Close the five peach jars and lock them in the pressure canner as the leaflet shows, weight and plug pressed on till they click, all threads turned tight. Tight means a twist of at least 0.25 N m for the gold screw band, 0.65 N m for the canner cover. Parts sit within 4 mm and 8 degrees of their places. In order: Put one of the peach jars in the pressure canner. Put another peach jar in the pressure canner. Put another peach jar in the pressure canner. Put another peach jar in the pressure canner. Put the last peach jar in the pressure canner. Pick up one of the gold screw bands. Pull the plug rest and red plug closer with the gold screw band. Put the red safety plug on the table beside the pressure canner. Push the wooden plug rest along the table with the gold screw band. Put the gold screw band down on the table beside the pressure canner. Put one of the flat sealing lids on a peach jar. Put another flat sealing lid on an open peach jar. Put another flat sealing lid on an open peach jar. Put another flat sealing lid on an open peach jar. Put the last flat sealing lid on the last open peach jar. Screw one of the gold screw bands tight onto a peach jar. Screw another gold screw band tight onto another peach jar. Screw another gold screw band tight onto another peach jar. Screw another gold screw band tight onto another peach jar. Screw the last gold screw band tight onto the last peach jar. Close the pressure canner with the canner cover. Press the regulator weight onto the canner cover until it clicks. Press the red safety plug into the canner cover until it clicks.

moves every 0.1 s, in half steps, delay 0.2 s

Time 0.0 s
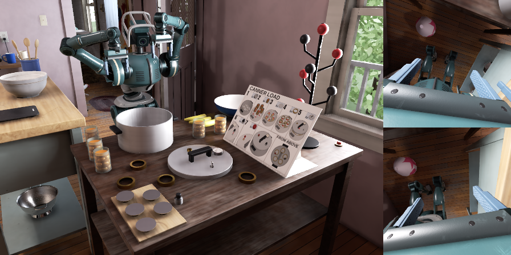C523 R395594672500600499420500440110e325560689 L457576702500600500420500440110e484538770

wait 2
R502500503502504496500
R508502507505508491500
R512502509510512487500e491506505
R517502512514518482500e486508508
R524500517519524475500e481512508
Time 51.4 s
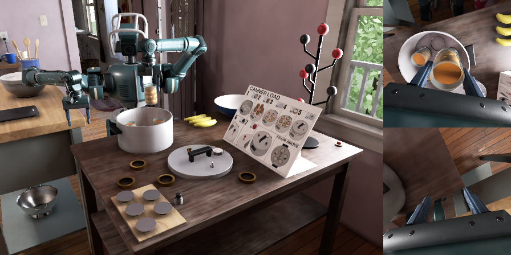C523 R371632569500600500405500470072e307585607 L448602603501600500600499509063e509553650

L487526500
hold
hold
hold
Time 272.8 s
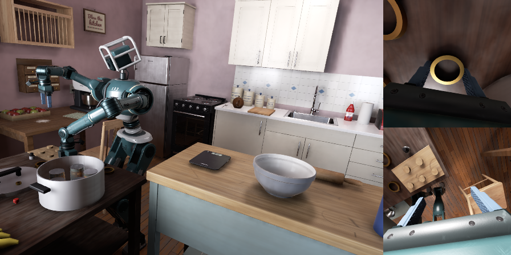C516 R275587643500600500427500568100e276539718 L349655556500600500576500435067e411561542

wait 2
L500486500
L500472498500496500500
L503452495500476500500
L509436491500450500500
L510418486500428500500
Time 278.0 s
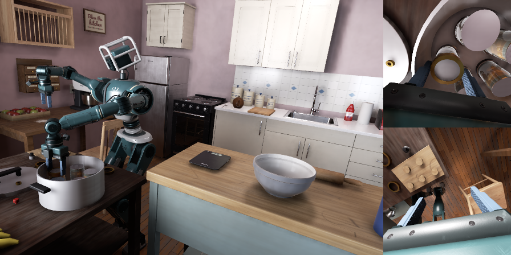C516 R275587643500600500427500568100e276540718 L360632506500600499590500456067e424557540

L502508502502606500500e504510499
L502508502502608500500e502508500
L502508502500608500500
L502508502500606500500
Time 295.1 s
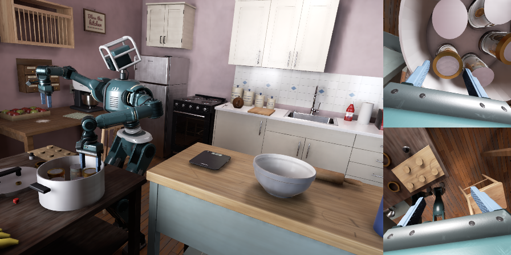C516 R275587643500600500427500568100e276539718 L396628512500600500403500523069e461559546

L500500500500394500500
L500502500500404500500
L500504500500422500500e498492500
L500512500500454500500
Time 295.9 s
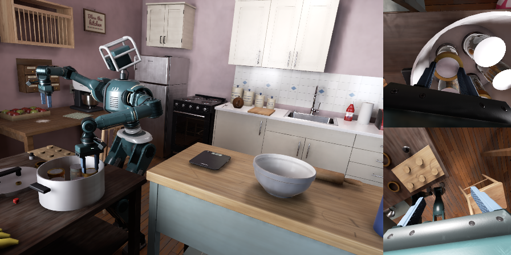C516 R275587643500600500427500568100e276540718 L395630512500600500430500428048e461558546

L502536500502602500500
L502540500502610500500
L502544502502612500500
L500544502502612500500e496506499
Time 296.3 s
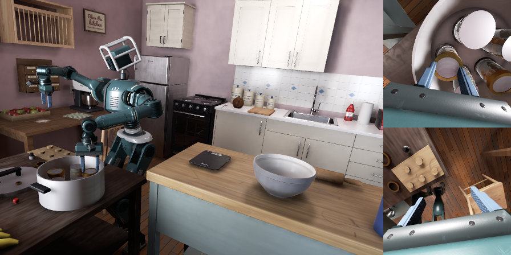C516 R275587644500600500427500568100e276540718 L395630512500600499401500484048e460559546

L500544502502608500500e493504497
L503544504504600497500
L501544506504586497500
L501544506504554497500
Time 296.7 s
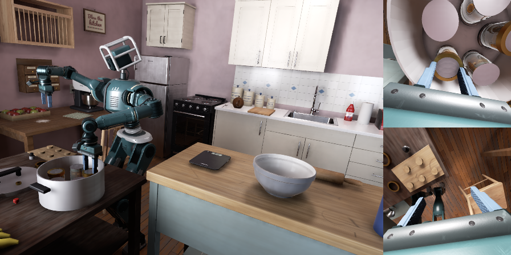C516 R275587644500600500427500568100e276539718 L395630512499600498417500556048e461559546

hold
hold
hold
L503528506
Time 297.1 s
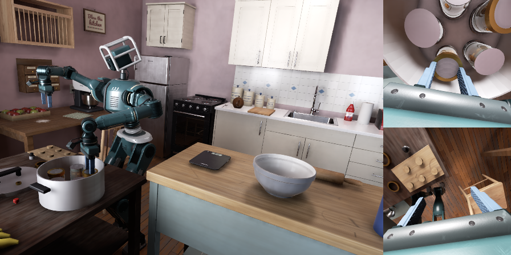C516 R275587644500600500427500568100e276540718 L395630511499600498436501577047e460559545

L501514504
L500500502
L500484500502506500500
L498458500
L496436503500500500536
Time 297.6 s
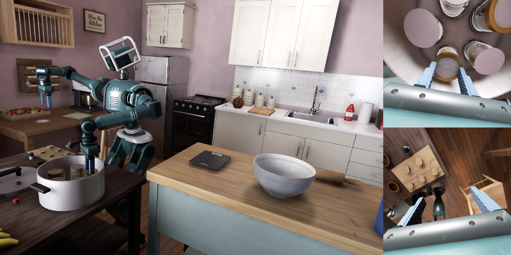C516 R275587643500600500427500568100e276540718 L395630511500600500437500578048e460559545

L481424523500486500500
L465426548500468500500
L447452573500452500500e481476495
L433482589500440500500e466478489
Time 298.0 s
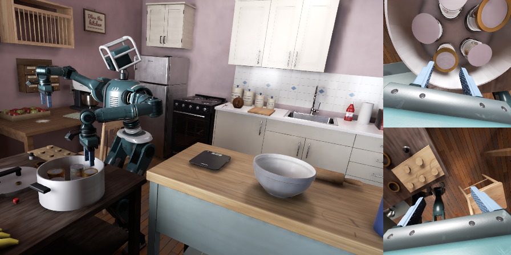C516 R275587643500600500427500568100e276539718 L394618513500600500435500576061e461556546

L428500596500434500500e457482486
L428504598500432500500
L428506598502430500500
L428512598502426500500
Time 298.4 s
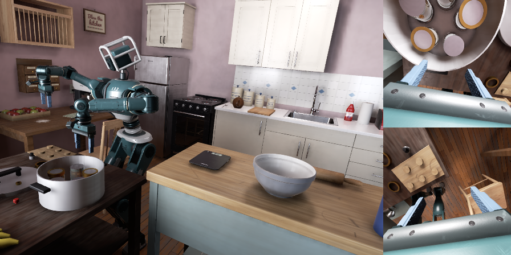C516 R275587643500600500427500568100e276539718 L381611531500600499410500544084e455552544

L430520596500424500500e419488488
L430528594500422502500e412488494
L429538590500418502500
L433546587500414500500
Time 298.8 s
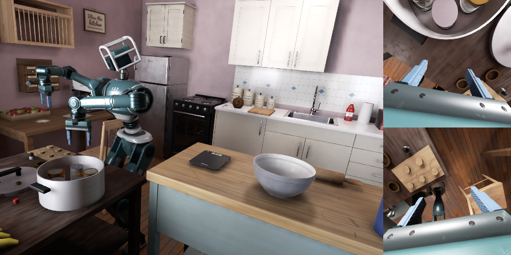C516 R275587643500600500427500568100e276539718 L366614552501600499400501493084e439549541

L434554583500412500500
L436562581500412502500
L439568576500412502500e402528521
L444568571500416502500
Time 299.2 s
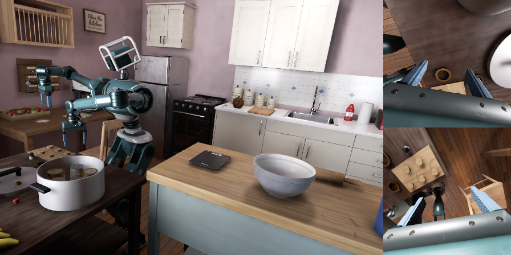C516 R275587643500600500427500568100e276539718 L351623571501600499423500437084e417550542

L454558558500432502500
L466542542500450502500
L483522521500472500500
L495506505500490500500
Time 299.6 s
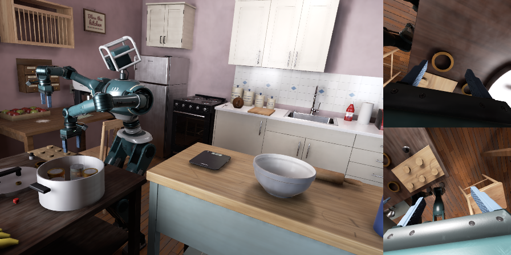C516 R274587643500600500427500568100e276540718 L340637586500600500470500405084e398557547

hold
hold
L500526500
L500554500
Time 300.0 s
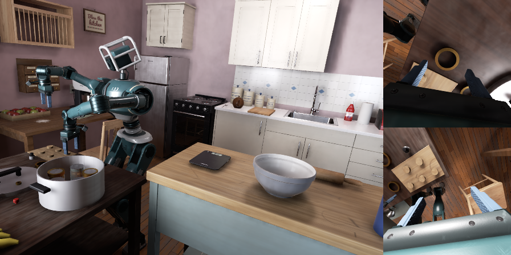C516 R275587643500600500427500568100e276540718 L337640589500600500482500402084e395559549

L502566500
L500558498
L500542500
L500524500
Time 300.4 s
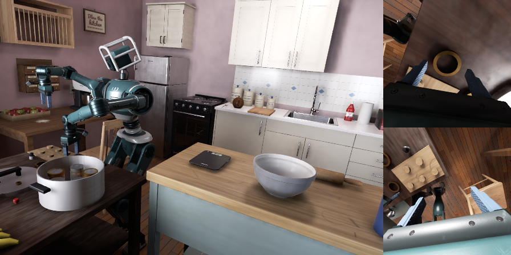C516 R275587643500600500427500568100e276540718 L337649588500600500482500402084e394564549

L500510500
hold
L500500500
L500500500500500500473
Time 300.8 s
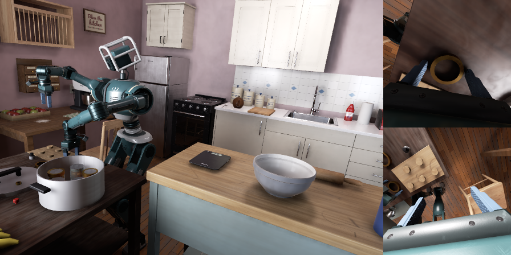C516 R275587643500600500427500568100e276540718 L337655588500600500482500402084e393568550

hold
hold
hold
hold
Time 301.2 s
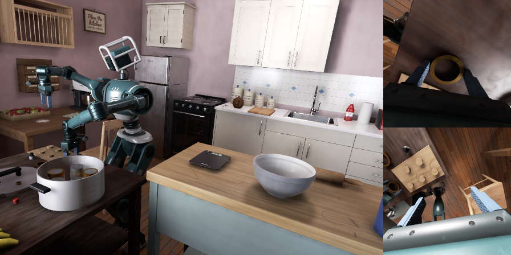C516 R275587643500600500427500568100e276540718 L337655588500600500482500402070e393568550

hold
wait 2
L500488500
L502474498500496500500
L509462491500472500500e517470489
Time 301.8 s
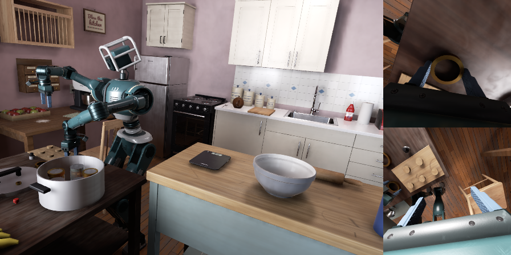C516 R275587643500600500427500568100e276540718 L337655588500600500482500402067e393568550

L517454481500446500500
L524444472500422500500
L527436467502408500500
L529432465500402500500
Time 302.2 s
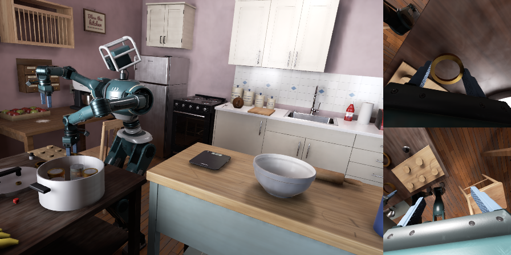C516 R275587643500600500427500568100e276540718 L340646586500600500509500400067e396563548

L531432463500402498500
L530438457500402498500e553460488
L528442449500402498500e555462489
L529446441500402498500e559470491
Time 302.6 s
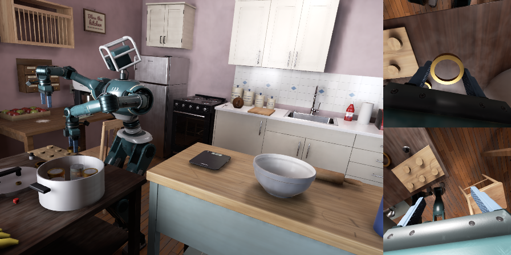C516 R275587643500600500427500568100e276540718 L346632578499600500572500431067e408556543

L530450433500402498500e562476492
L530458422500402500500e560480497
L531462410500402500500
L533472398500404498500
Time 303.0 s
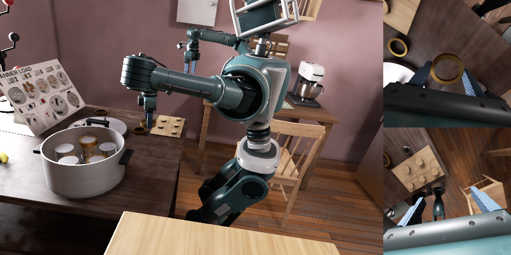C526 R505577579500600500534500594100e575529607 L464610477500600500536500407067e469539405

L409478427498406500500
L401488425500410500500
L396496424500414502500
L393502425498420501500
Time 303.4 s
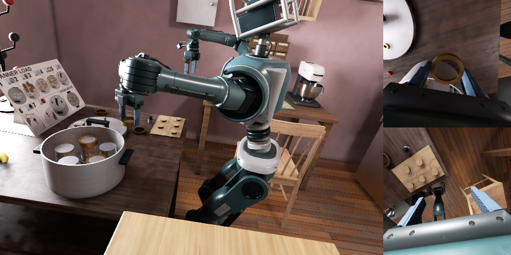C526 R505577579500600500534500594100e575529606 L446604462501600500588500452067e474537394

L393502425498422501500e497500505
L393502425498420500500
L393500427500420502500
L397502426500422502500
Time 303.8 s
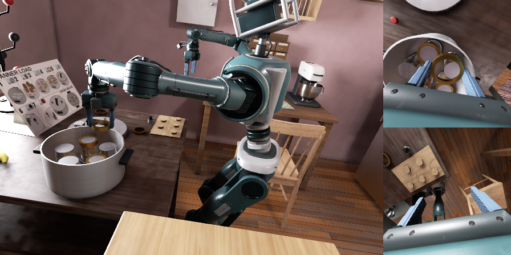C526 R505577579500600500534500594100e575529606 L423604446501600500599499511067e474539391

L402504432498428501500
L428522451498448501500
L459538475498470501500
L482530491
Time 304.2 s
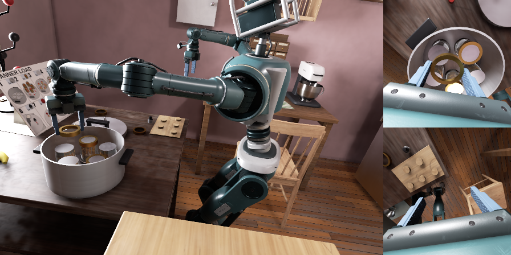C526 R505577579500600500534500594100e575529607 L402605431501600501579499562067e471542399

L494512499500498502500
hold
L502500500
hold
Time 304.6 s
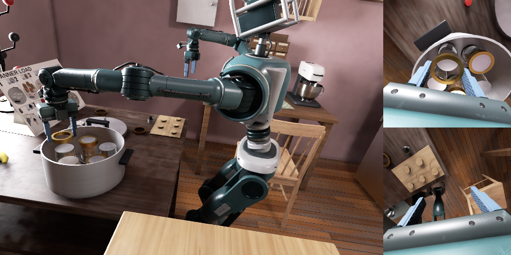C526 R505577579500600500534500594100e575529607 L399610429500600500573500568067e469546404

hold
L501522502
L501544502
L502546500
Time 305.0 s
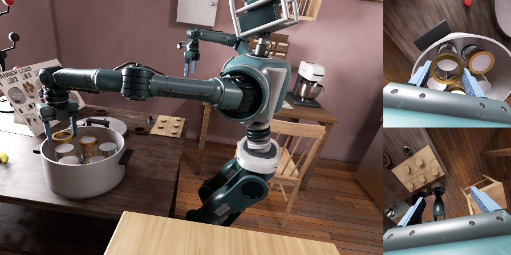C526 R505577579500600500534500594100e575529607 L399610429500600500573500568067e469545403

L500534500
L500524500
L500522500
L500514500
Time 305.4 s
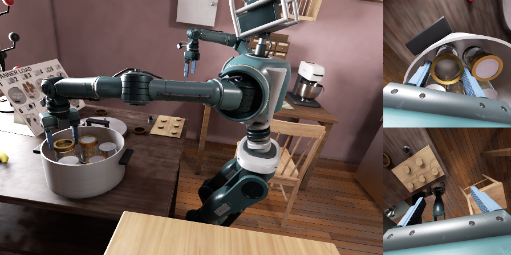C526 R505577579500600500534500594100e575529607 L399619429500600500573500568067e468549404

hold
hold
L500504500500530500500
L500510500500562500500
